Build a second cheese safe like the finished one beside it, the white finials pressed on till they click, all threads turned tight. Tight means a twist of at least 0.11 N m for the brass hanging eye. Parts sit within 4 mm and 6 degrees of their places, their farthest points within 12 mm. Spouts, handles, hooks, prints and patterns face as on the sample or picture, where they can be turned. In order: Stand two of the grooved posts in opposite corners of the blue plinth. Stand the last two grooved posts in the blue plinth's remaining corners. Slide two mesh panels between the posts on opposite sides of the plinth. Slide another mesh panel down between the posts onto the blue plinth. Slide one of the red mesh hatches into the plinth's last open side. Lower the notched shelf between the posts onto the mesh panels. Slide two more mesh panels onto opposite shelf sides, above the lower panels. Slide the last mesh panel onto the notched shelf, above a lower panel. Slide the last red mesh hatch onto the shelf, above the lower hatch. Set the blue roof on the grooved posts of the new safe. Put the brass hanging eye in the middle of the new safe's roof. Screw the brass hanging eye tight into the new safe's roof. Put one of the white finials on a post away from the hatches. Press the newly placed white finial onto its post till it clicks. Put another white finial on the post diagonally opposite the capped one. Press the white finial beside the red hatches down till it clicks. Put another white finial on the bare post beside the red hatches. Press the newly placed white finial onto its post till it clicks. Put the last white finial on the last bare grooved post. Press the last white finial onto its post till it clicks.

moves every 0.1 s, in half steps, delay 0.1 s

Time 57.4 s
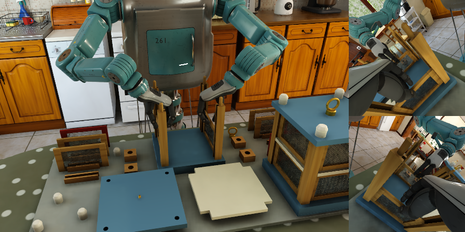C529 R486610443499600500599501513015t514531625i522560626m504561625e412573484 L527610450498600500600502508015t515469625i522439626m504440626e589568509

R474450495500520500500 L535468496500480500500t500505499
R448460487500534500500 L565480492500460500500
R424472482500548500500i500500499 L592490490502444499500
R410486481500558500500e415486541 L601498490502434499500i499500500
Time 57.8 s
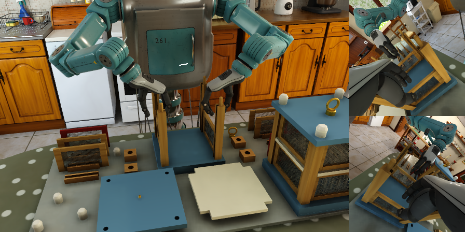C529 R478600441499600500600501494028t515525625i522569626m504569625e402570487 L537604449498600500596502529028t515475624i522432626m504432625e599567515

R404498480500566500500 L596504490500428500500
R405504477501570497500 L592508490500426500500
R409510479499572498500 L591510488500426500500
R411516478500572500500 L589512489500426500500
